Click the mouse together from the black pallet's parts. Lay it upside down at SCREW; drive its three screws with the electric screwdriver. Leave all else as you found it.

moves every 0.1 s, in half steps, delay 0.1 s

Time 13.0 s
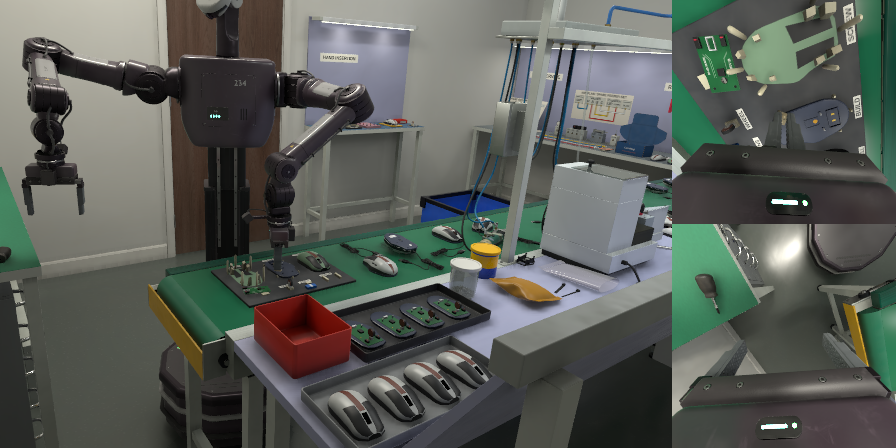C519 R326617577500600500597500524110e295521639 L469654597500600500491500600006e517539631

L502502551500596500500e509488506
L500502545500588500500e499480498
L502504532500562500500e498490497
L502504518500534500500
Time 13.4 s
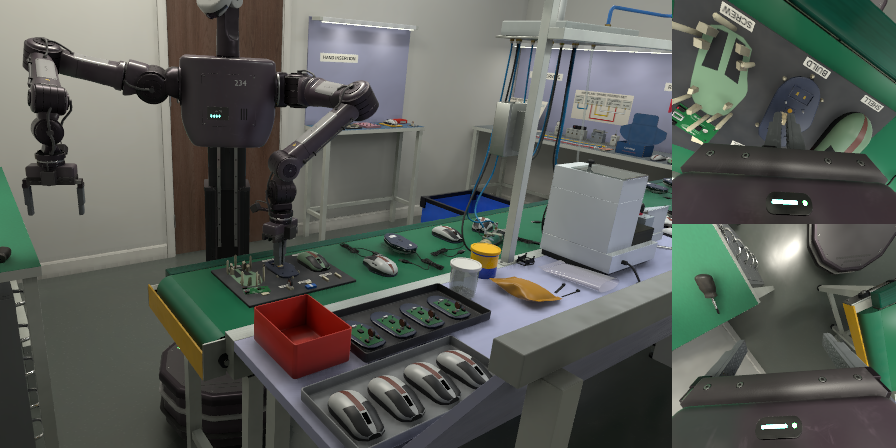C519 R326617577500600500597500524110e295522639 L469655607500600500555500583006e520537633

L503504508500514500500
hold
hold
hold
L500500504500498507500
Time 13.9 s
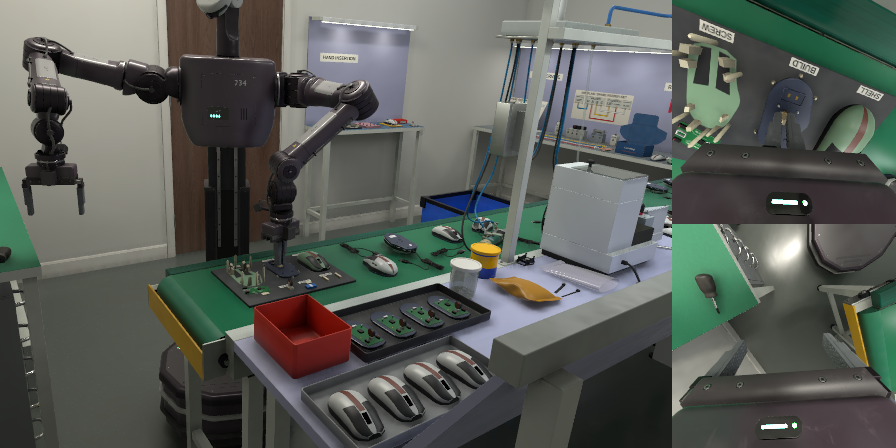C519 R326617577500600500597500524110e295521639 L470656608500600500563500577006e520537633

L500500504500498514500
L502500503500496519500
L501500502500496519500
L501502502500498512500
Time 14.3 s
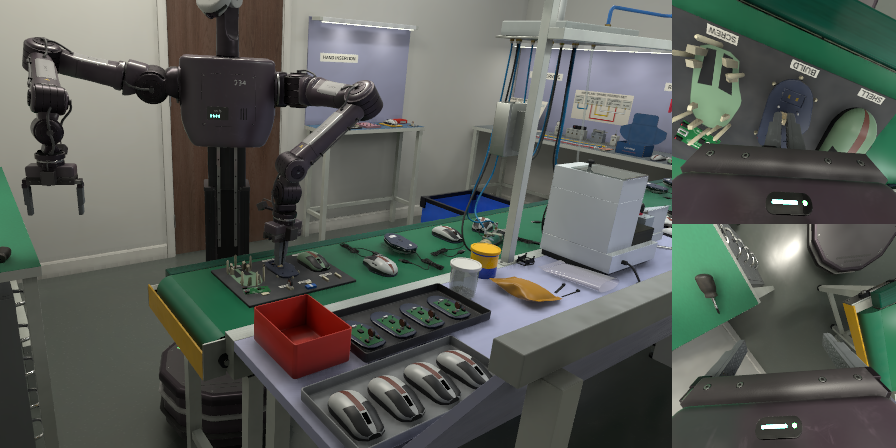C519 R326617577500600500597500524110e295521639 L469656609491600500562506579006e525537637

L501504502499498506500
L501502502
L504500502500500500500
L506500501501500497500
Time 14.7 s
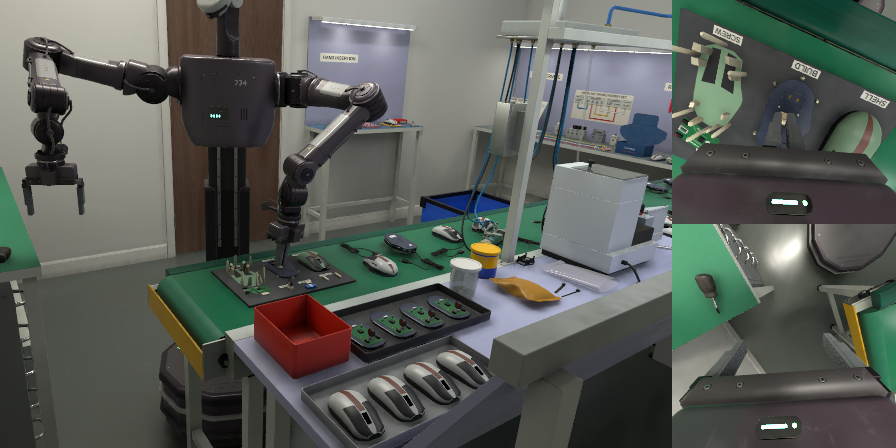C519 R326617577500600500597500524110e295521639 L469657608485599500560509579006e527538640

L506502501500500493500
L502502503500500486500
L499500503501500483500
L501500502500500486500
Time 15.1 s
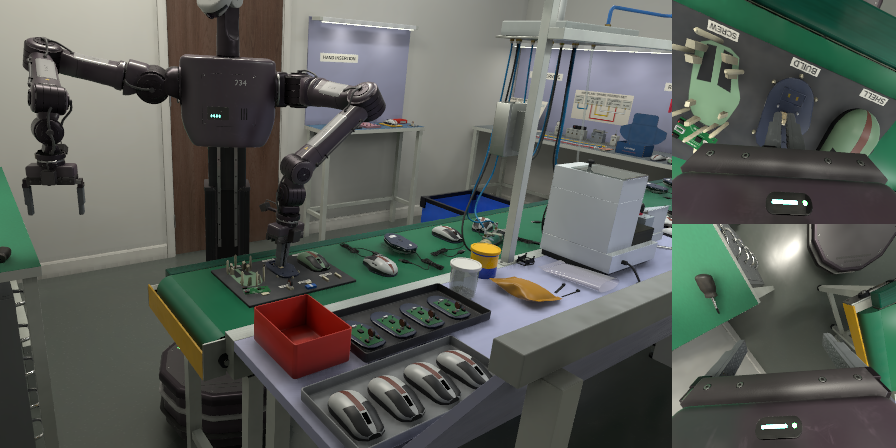C519 R326617577500600500597500524110e295521639 L470657608491600500561506579006e525538637

L501500502500500488500
L499500503498500494500
L499500503499500498500
hold
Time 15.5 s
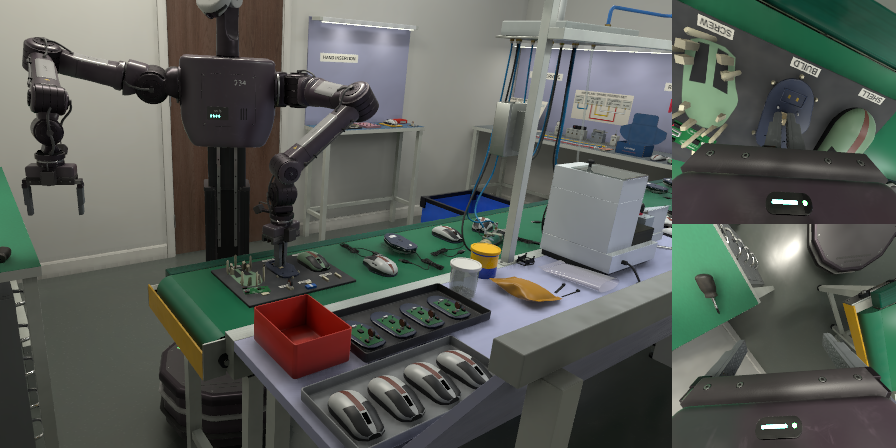C519 R326617577500600500597500524110e295521639 L470657608499600500561500579006e520538633

L501500502
hold
hold
L501500502500500500508
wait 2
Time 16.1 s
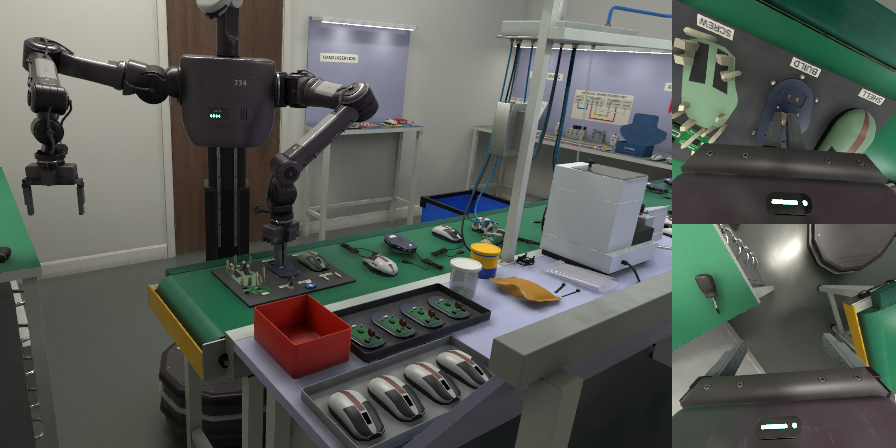C519 R326617577500600500597500524110e295521639 L470657608500600500561500579006e520538633

hold
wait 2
L501494502
L501484502
L504474500500490500500
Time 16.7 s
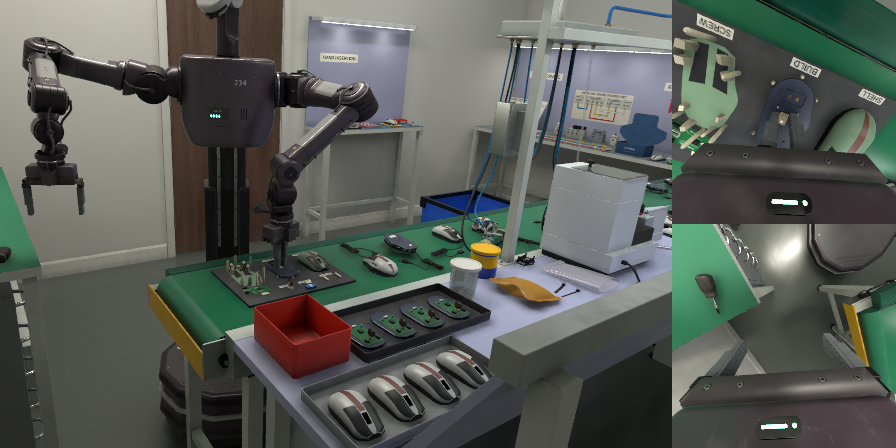C519 R326617577500600500597500524110e295521639 L470657608500600500561500579014e520538633

L509470492500470500500
L517476482500444500523
L526488474500418500500
L532498468500404500500
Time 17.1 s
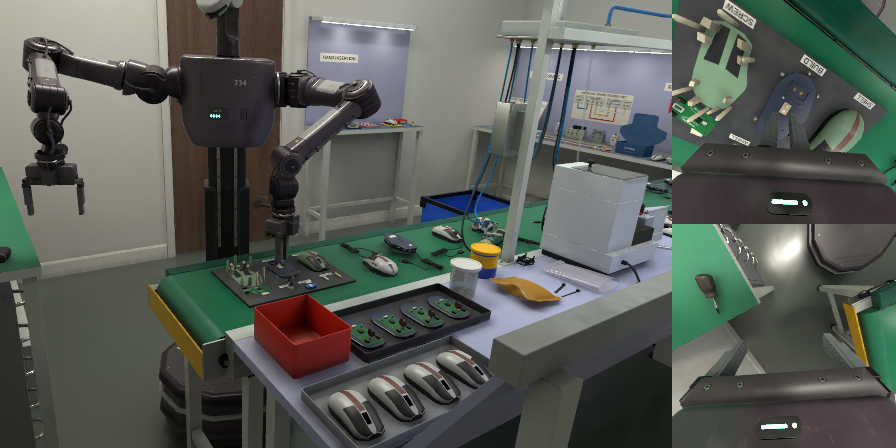C519 R326617577500600500597500524110e295521639 L472652606500600500541500591014e523536635

L532500465500400500500
L532500468500400500500
L532500468499400498500
L530498466499400498500e502514503
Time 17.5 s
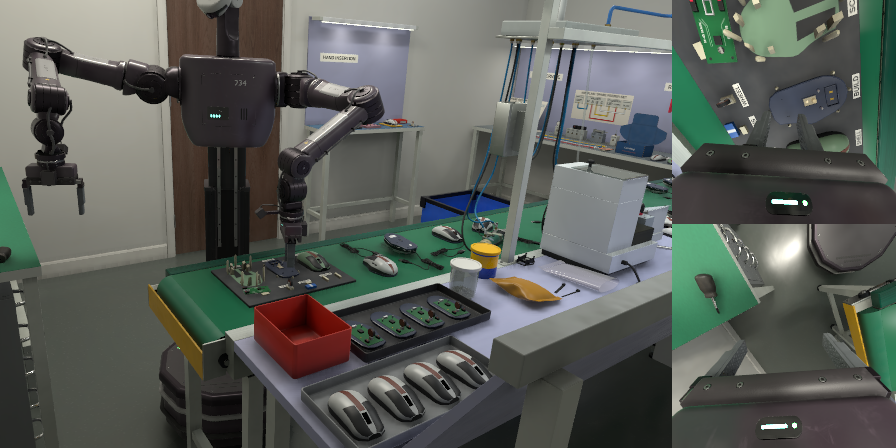C519 R326617577500600500597500524110e295521639 L478652598500600500468499595037e526541638

L530498466500400500500e497514499
L530498466498398501500
L532500468500398500500
L533500467499400498500
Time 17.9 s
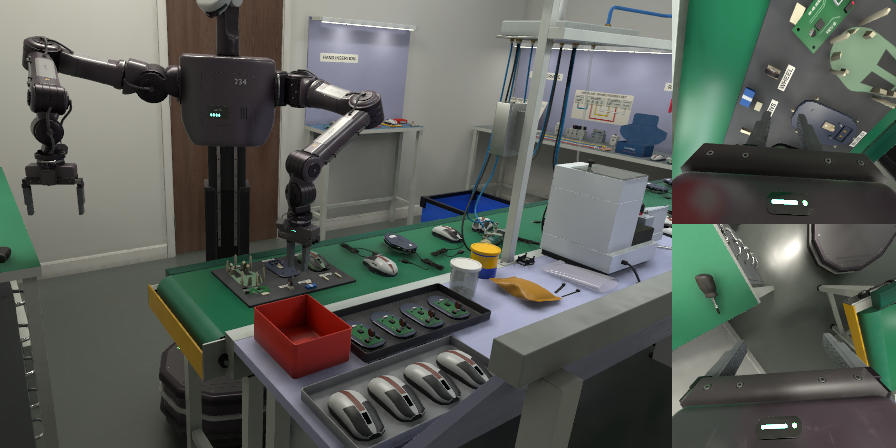C519 R326617577500600500597500524110e295521639 L485651590500600500411500546037e526545640

L530498466499400498500
L530502469500404500500
L528508473500414500500
L520512480499436498500
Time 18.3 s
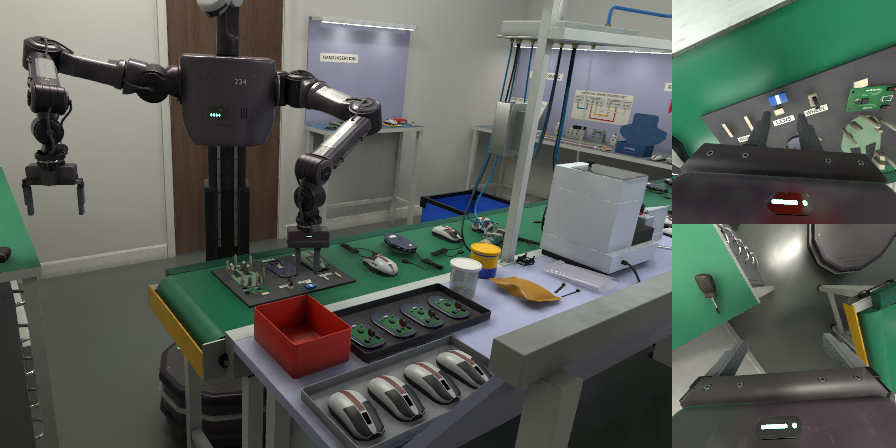C519 R326617577500600500597500524110e295521639 L492652583500600501404500473037e526550640

L511516491497464499500
L503514498498486501500
hold
L501500502
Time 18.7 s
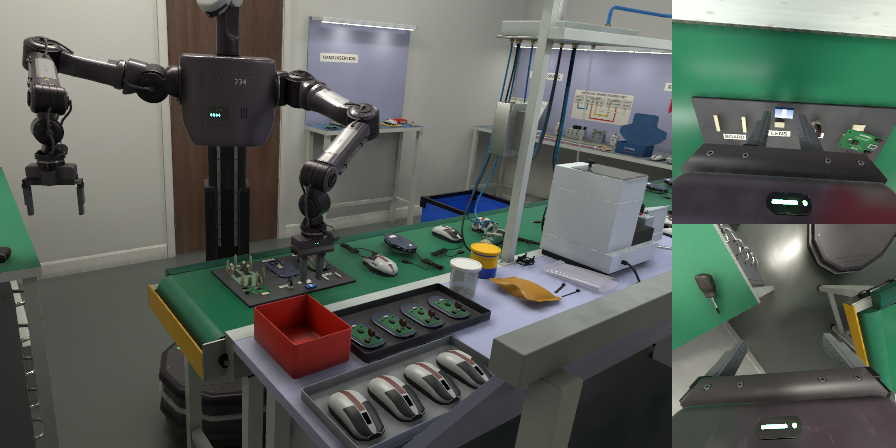C519 R326617577500600500597500524110e295521639 L494655580500600500417500444037e524553639

hold
hold
L501502502
L502504503
L500510504
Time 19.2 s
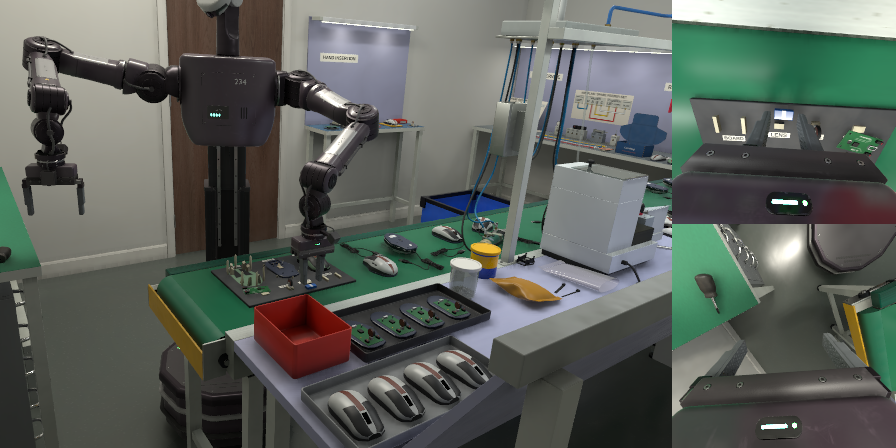C519 R326617577500600500597500524110e295521639 L494656579500600500417500444037e524553639

L499514503
L501514502
L501508502
L501504502
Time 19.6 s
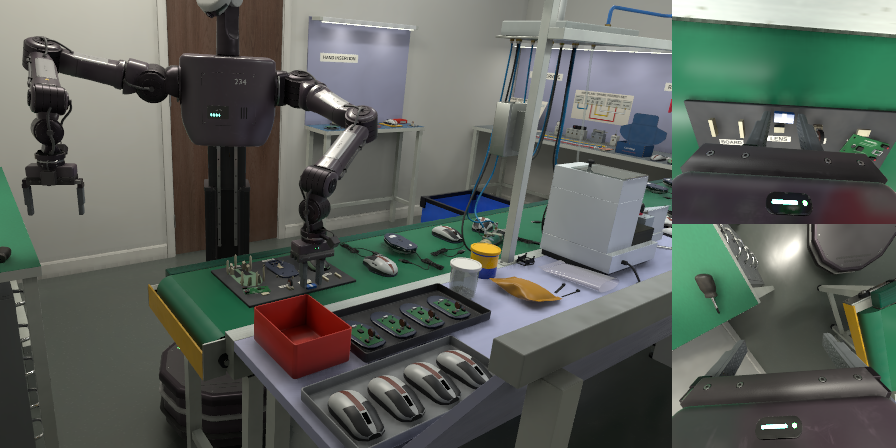C519 R326617577500600500597500524110e295521639 L494659580500600500417500444037e523555639

hold
hold
L499498503500500500463
hold
hold
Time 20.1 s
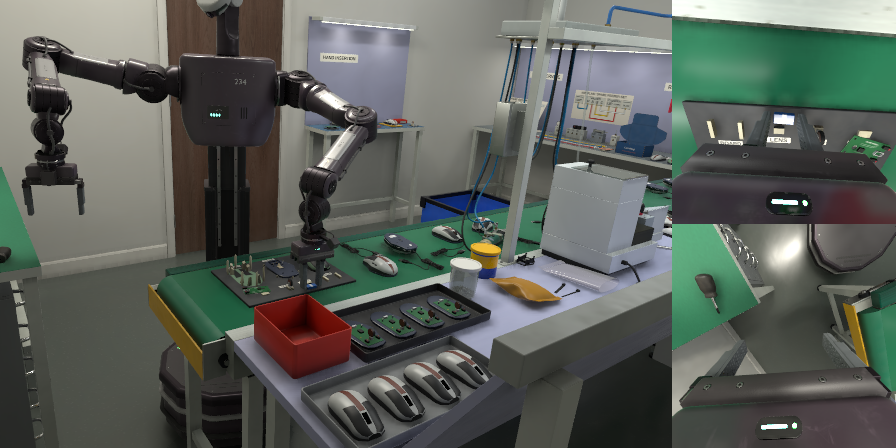C519 R326617577500600500597500524110e295521639 L494659580500600500417500444037e523555639

L502498503
hold
hold
L501498502
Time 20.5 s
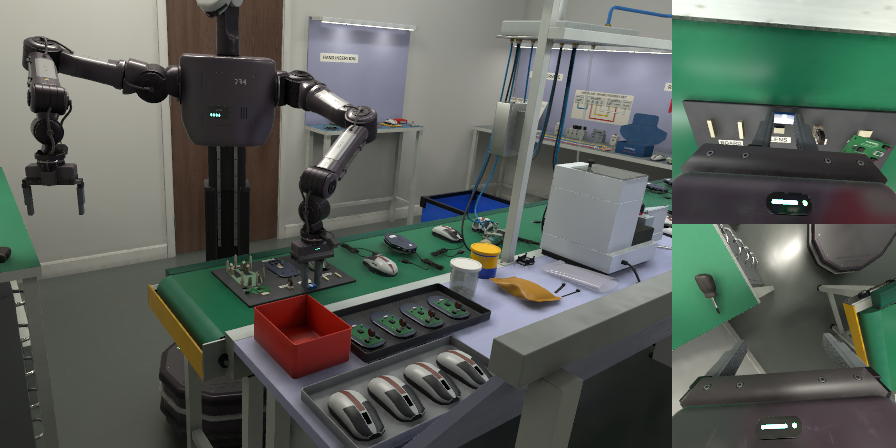C519 R326617577500600500597500524110e295521639 L494659580500600500417500444029e523555639

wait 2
L501494502
L499488503
L497476507
L493468514
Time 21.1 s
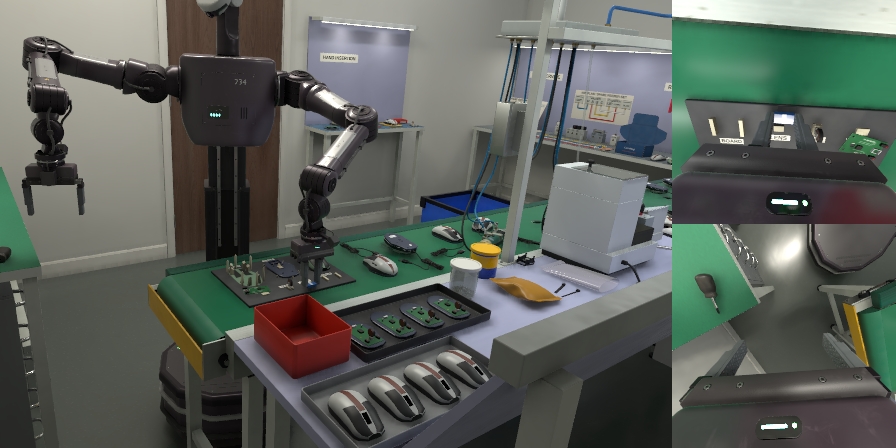C519 R326617577500600500597500524110e295521639 L494656580500600500417500444029e524554639

L478474533e514486507
L463486553e514494510
L451494565500498500500e513502513
L447498570
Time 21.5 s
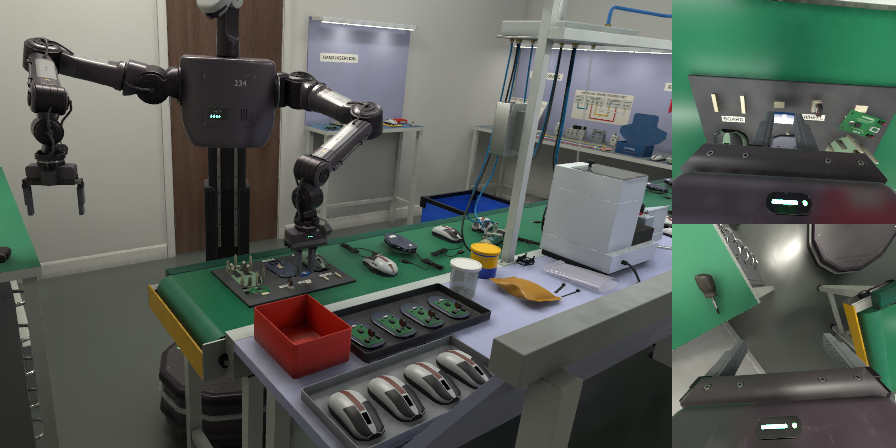C519 R326617577500600500597500524110e295522639 L488652588500600500417500444029e527552641

L447502572500498500500
L446500571
L446500568500498500500
L448500567
